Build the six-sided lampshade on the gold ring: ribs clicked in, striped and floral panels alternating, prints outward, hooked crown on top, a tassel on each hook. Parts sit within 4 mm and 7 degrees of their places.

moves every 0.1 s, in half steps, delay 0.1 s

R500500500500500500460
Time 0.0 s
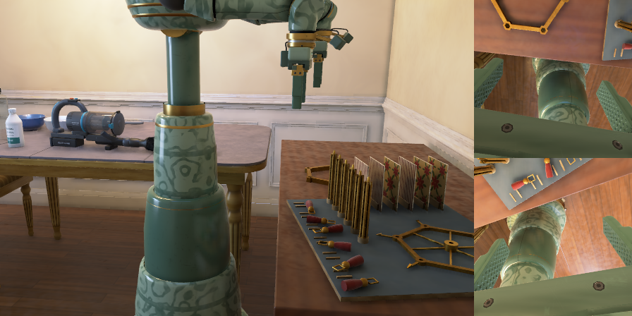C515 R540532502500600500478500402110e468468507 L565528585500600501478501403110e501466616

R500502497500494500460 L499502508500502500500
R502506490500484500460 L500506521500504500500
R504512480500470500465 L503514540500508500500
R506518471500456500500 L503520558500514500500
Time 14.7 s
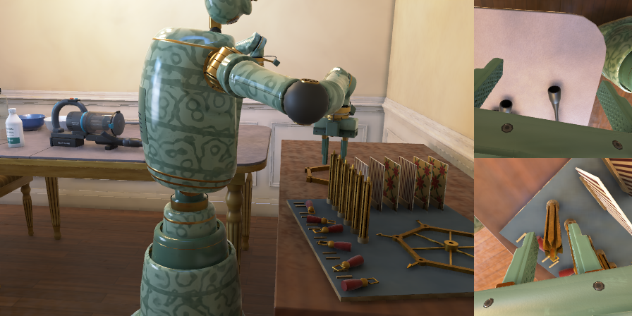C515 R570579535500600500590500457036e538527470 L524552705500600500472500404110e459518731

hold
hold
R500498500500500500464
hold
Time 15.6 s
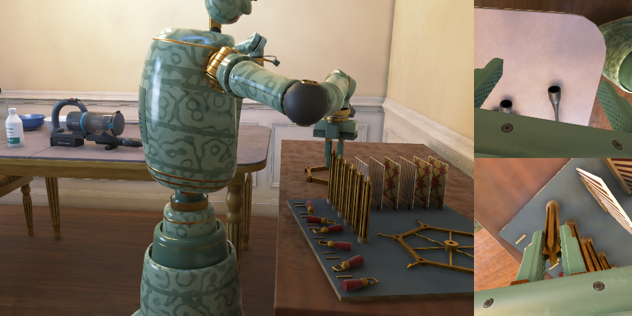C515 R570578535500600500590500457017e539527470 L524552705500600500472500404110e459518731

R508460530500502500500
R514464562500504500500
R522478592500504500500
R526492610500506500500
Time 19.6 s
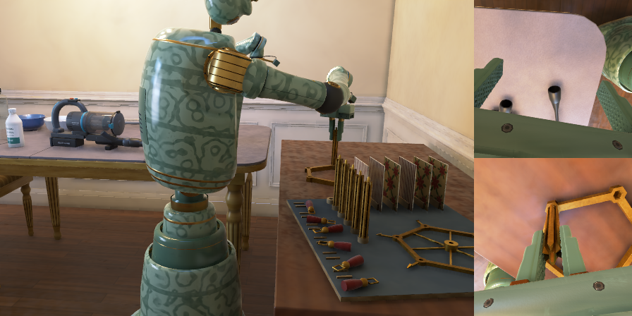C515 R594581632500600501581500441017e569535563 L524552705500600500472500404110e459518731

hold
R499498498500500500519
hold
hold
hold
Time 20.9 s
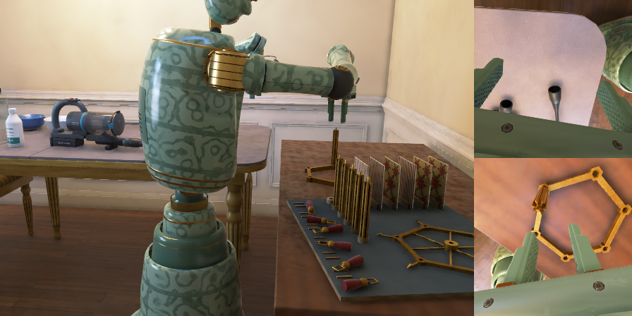C515 R591562618501600501574500432036e576523548 L524552705500600500472500404110e459519731

R472500370500528503500e506494367
R472502370500530503500e495492366
R472502370497530503500e483492371
R472504370497530503500
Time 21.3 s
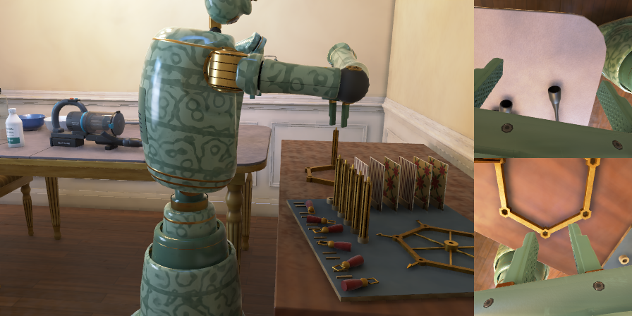C515 R585562591501600501558500418036e575522520 L524552705500600500472500404110e459518731

R472502370498528501500
R471502369500528503500
R472502370500530503500
R472502370497530503500e426496387
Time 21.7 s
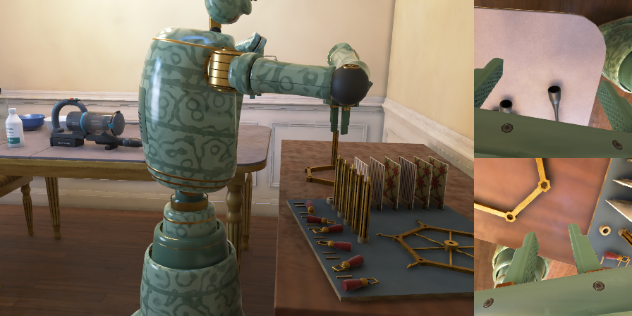C515 R580562564501600501539501408036e564520493 L524552705500600500472500404110e459518731

R472502370497530503500
R472502370498530501500
R473502378498530501500
R475502389498530501500
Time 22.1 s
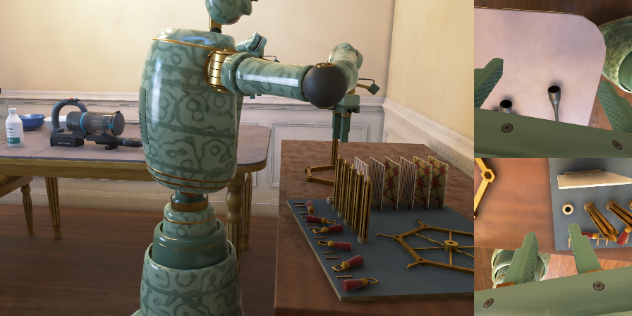C515 R574562537501600501518501402036e543518472 L524552705500600500472500404110e459518731

R481504414498524501500
R486506438
R493506464
R497504484
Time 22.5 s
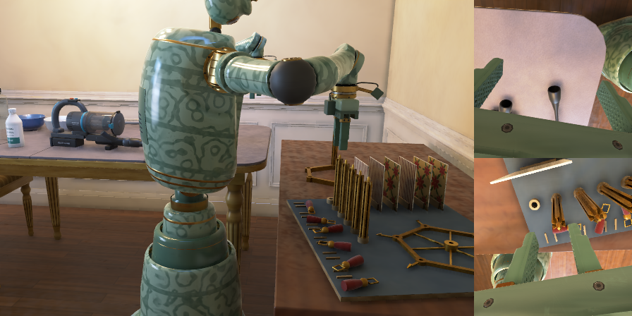C515 R571564523500600501508500400036e529516464 L524552705500600500472500404110e459518731

hold
hold
hold
R500516500
R500536500
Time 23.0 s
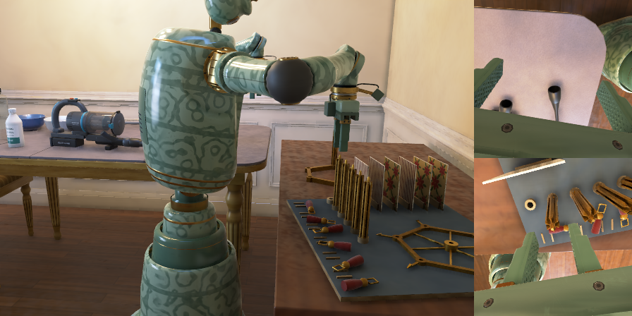C515 R571564522500600500508500400036e529516464 L524552705500600500472500404110e459518731

R498552501
R498560501
R497552500
R499538498
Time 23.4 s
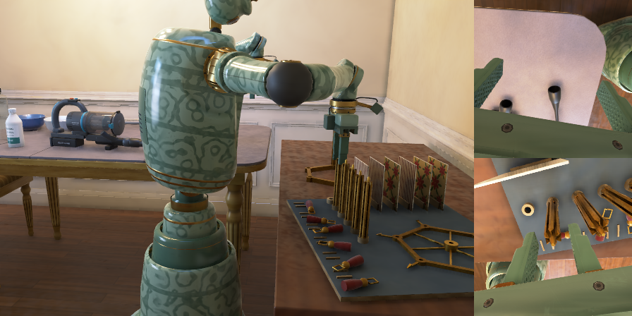C515 R571576523500600500508500400036e529518464 L524552705500600500472500404110e459518731

R500520500
hold
hold
hold
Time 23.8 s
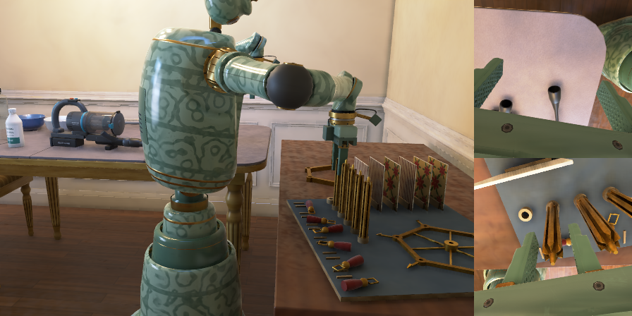C515 R571580523500600500508500400036e529518464 L524552705500600500472500404110e459518731

hold
R499500498500500500464
hold
hold
hold
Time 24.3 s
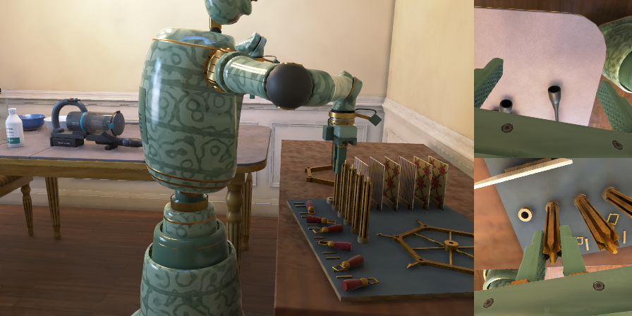C515 R571580523500600500508500400017e529518464 L524552705500600500472500404110e459518731

R500496500
R500480500
R501464507
R507460536500502500500
R515466569500504500500
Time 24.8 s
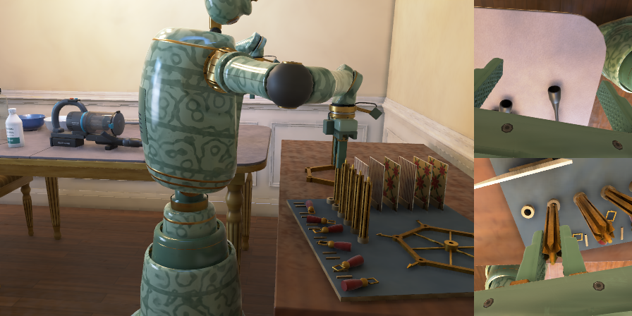C515 R572574526500600500507500400017e532518465 L523552705500600500472500404110e459518731

R526480597500504500500
R532492613500506500500
R543498616500506500500
R552500614502506499500
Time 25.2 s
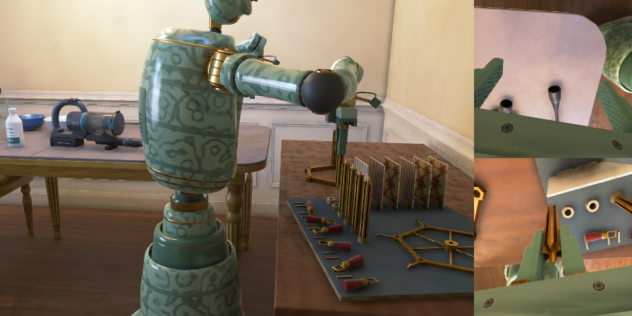C515 R579571548499600499503499400017e554523481 L524552705500600500472500404110e459518731

R559500610502508499500
R560500609502508499500
R560500609502506499500
R560500609502506499500
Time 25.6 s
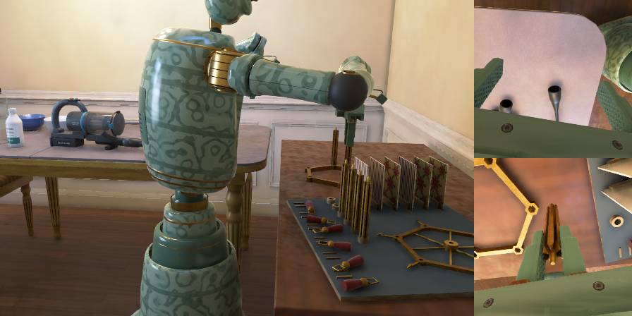C515 R591571572499600499498499400017e570524504 L524552705500600500472501404110e459518731

R562498608503506497500
R562500608503506497500
R562500608502506499500
R562500608500506497500
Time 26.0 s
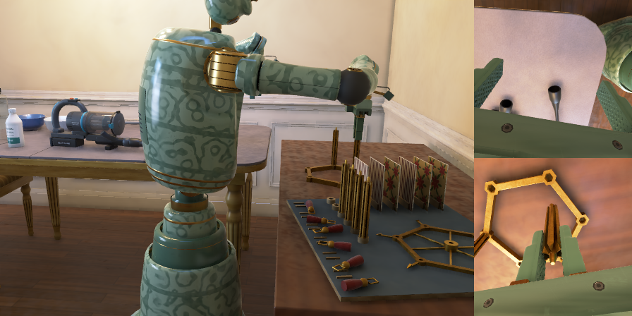C515 R605571595499600500493499400017e576523530 L524552705500600500472501404110e459518731

R557502599502506496500
R551508586503506497500
R536518556
R519524528500502497500
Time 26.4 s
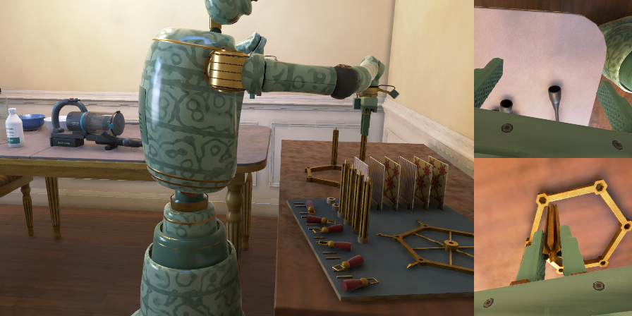C515 R615573614499600500490500401017e575523554 L524552706500600500472500404110e459518731

R508518509
hold
hold
hold
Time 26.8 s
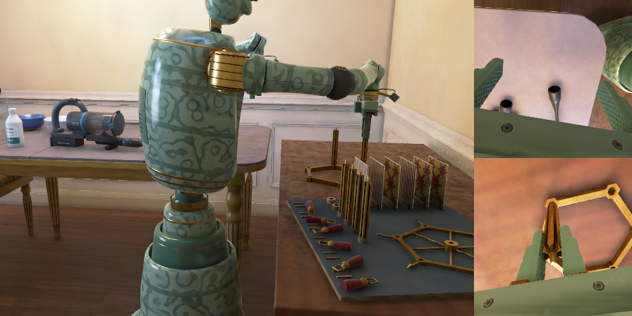C515 R616575615500600500489500401017e574524556 L524552705500600500472500404110e459518731

hold
hold
hold
R500498497
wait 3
R498508501
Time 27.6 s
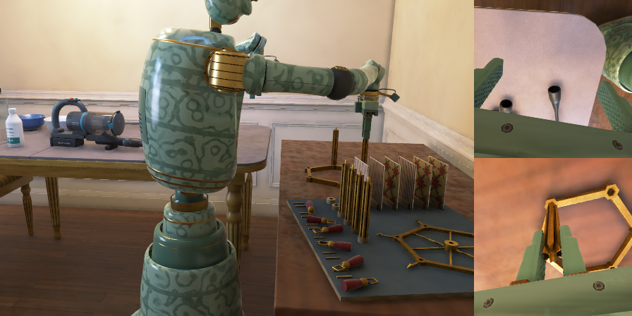C515 R616575615500600500489500401017e574524555 L524552705500600500472500404110e459518731

R498516501
R498520501
R500518500
R500516500
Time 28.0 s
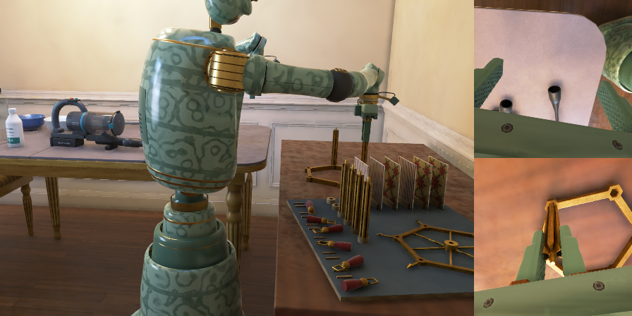C515 R616579615500600500489500401017e574526556 L524552705500600500472500404110e459518731

R499514498
R499516498
R499516498
R500522500
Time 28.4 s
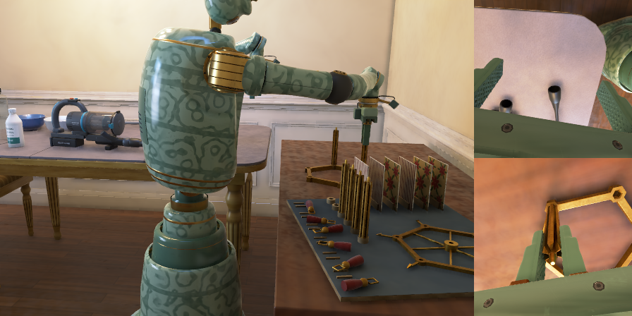C515 R616581615501600500489500401017e573527556 L523552705501600500472500404110e459518731

R500526500
hold
hold
R500516497
R500508497
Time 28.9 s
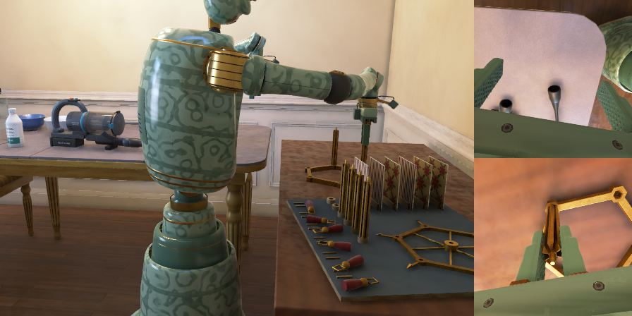C515 R616581615501600500489500401017e573527556 L523552705501600500472500404110e459519731

R500502497
R500496497
hold
hold
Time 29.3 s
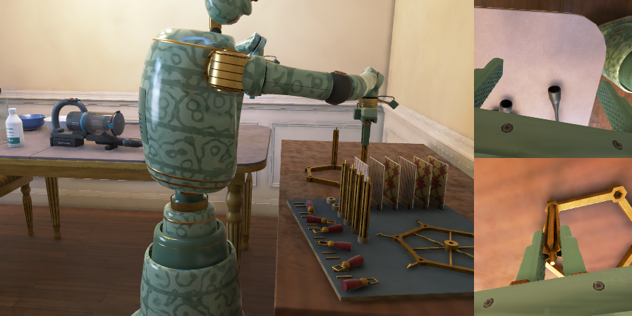C515 R616581615501600500489500401017e574527556 L524552705500600500472500404110e459518731

R497496500
hold
hold
R497496500500500503519
hold
